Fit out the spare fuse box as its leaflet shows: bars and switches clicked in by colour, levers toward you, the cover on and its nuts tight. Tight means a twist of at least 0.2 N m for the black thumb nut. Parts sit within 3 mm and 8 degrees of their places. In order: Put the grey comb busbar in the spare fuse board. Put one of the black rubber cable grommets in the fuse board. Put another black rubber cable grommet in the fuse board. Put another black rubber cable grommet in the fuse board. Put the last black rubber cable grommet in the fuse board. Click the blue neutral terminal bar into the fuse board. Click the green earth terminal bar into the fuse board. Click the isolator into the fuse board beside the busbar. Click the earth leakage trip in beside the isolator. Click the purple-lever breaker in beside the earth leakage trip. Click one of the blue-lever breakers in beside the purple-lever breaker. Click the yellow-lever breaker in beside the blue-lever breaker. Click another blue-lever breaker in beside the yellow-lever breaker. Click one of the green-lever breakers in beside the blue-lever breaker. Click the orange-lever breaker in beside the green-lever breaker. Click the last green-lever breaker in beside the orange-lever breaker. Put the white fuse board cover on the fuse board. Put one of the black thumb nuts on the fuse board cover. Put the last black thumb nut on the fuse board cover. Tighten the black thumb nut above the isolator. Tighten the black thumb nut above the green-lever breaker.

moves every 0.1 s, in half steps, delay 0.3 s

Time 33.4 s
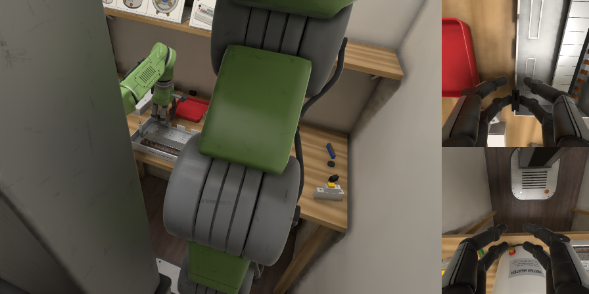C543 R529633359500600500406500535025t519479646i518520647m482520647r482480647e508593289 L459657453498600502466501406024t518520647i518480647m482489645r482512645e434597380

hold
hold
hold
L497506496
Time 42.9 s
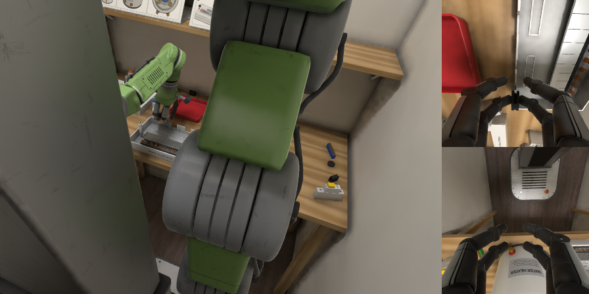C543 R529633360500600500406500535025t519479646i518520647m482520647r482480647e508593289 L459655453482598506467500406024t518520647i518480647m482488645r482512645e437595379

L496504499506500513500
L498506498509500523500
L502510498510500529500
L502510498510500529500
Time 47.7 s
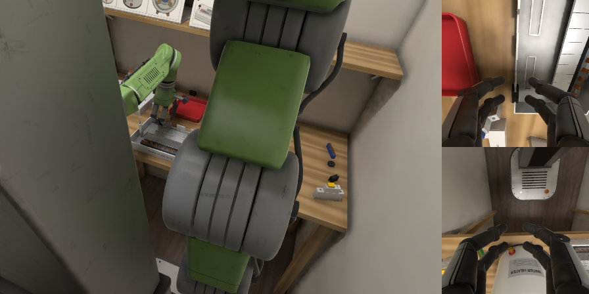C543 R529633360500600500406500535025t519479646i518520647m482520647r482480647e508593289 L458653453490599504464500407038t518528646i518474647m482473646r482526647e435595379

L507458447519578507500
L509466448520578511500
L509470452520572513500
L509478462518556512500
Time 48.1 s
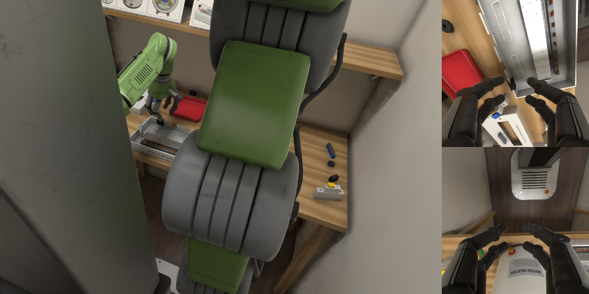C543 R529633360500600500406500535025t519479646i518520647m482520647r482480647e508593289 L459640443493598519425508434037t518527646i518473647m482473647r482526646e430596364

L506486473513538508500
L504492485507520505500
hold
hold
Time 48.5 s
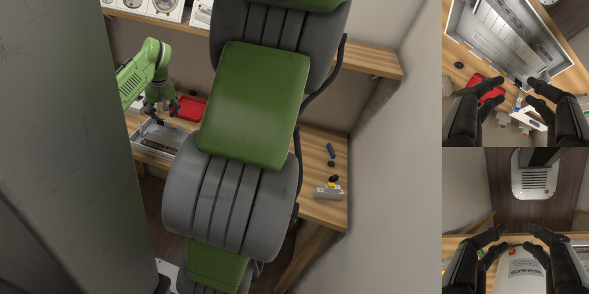C543 R529633360500600500406500535025t519479646i518520647m482520647r482480647e508593289 L461635436497594534405507471037t518527646i518473647m482473647r482526646e423596352

hold
hold
hold
L498500500
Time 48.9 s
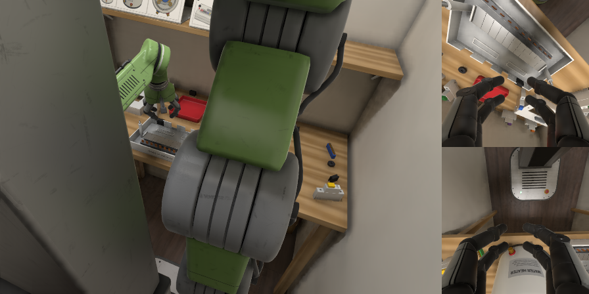C543 R529633360500600500406500535025t519479646i518520647m482520647r482480647e508593289 L461635435497594535404507474037t518527646i518473647m482473647r482526646e423596351

hold
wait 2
B502504500
L500500498 B509514500
B518528500
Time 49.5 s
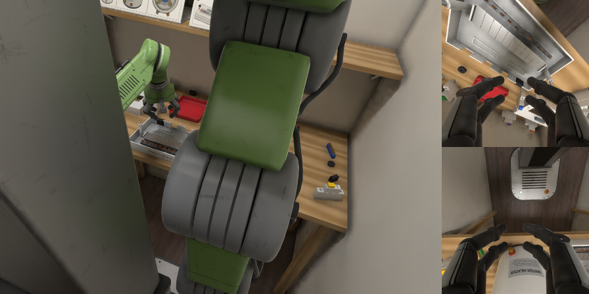C543 R529633360500600500406500535025t519479646i518520647m482520647r482480647e508593289 L461635435497594535404507473037t518527646i518473647m482473647r482526646e423596351

B525539500
B528545501
L493506511 B527543501
B522535500
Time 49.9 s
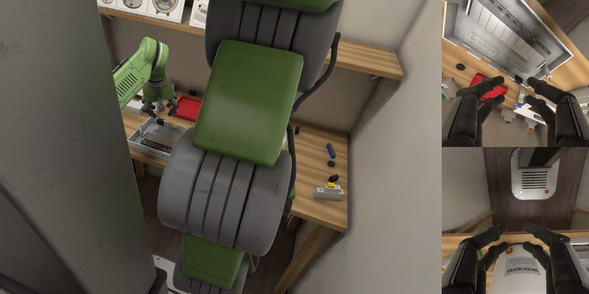C543 R525633365499600501406499535025t519479646i518520647m482520647r482480647e502593298 L457634441496593536404506474037t518527646i518473647m482473647r482526646e416596360

L507496493500502502500 B514521500
hold
hold
hold
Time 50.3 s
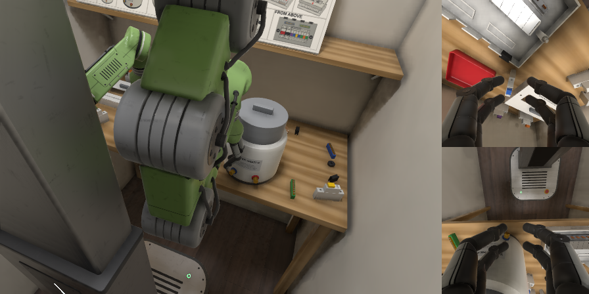C543 R510632384501600500406501535025t519479646i518520647m482520647r482480647e490592312 L443636459498594534404507473037t518527646i518473647m482473647r482526646e405596374

hold
hold
hold
hold
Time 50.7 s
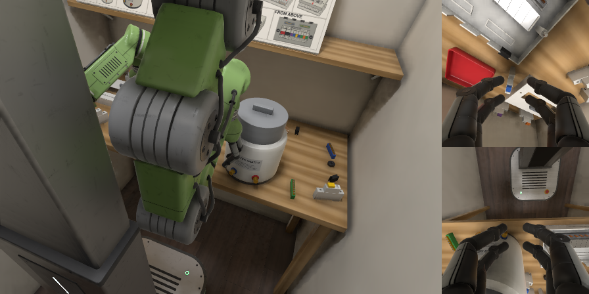C543 R512633381500600501406499535025t519479646i518520647m482520647r482480647e491593312 L445634457496594535404506474037t518527646i518473647m482473647r482526646e406596374

hold
hold
hold
L516504514502502500500
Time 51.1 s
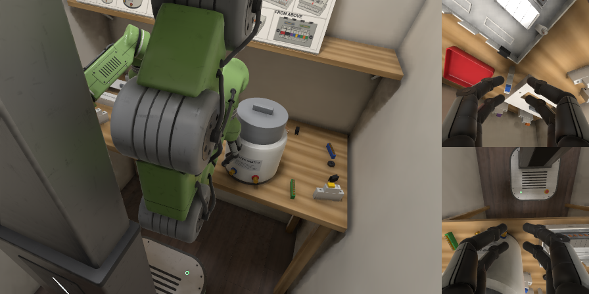C543 R511632383500600500406500535025t519479646i518520647m482520647r482480647e491593312 L443635459497594534404506474037t518527646i518473647m482473647r482526646e406596374

L531514534504504501500
L548524556506506503500
L561530572508508503500
L568532581510510503500
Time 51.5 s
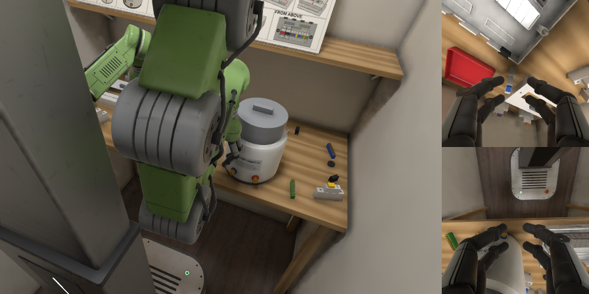C543 R511632382500600501406500535025t519479646i518520647m482520647r482480647e491593312 L446636460497593535403506475037t518527646i518473647m482473647r482526646e408597377

L568534583513512504500
L566536584513514504500
L561536586511514505500
L555532589508514503500
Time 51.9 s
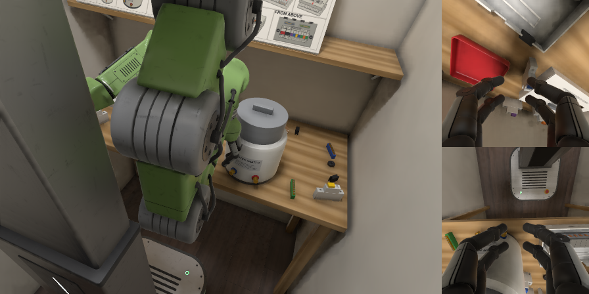C543 R511633383500600500406500535025t519479646i518520647m482520647r482480647e491593312 L458642476496591541402504481037t518527646i518473647m482473647r482526646e417598390

L551526588505514503500
L544514581500512502500
L536504570498508500500
L528498557496506499500
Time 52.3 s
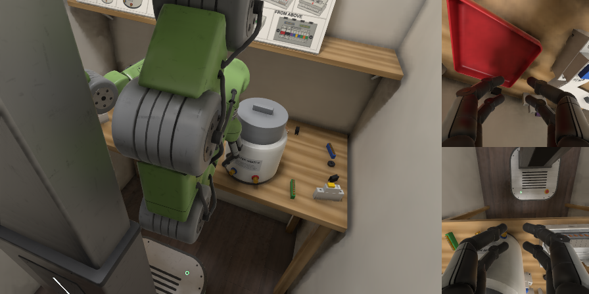C543 R511633383500600500406500535025t519479646i518520647m482520647r482480647e491593312 L471650494497588546400501490037t518527646i518473647m482473647r482526646e428594405

L523498545496504499500
L515498536496502501500
L510502525496502501500
L506502515
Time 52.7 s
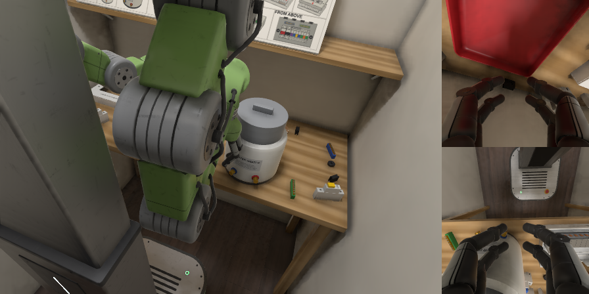C543 R511633383500600500406500535025t519479646i518520647m482520647r482480647e491592312 L478651508498590544400500496037t518527646i518473647m482473647r482526646e436586418

L503502506
hold
hold
hold
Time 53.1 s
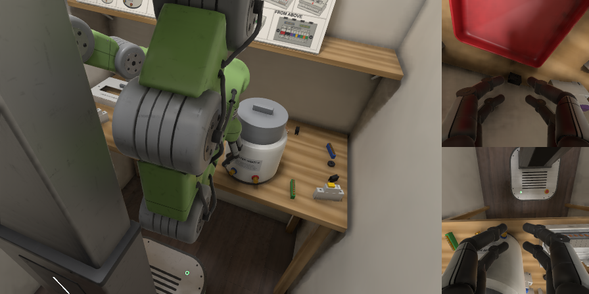C543 R511633383500600500406500535025t519479646i518520647m482520647r482480647e491592312 L481652513498591542400499496037t518527646i518473647m482473647r482526646e439582423

hold
Lt500513500i500489500
Lt500530500i500480501
Lt500521501i500480501
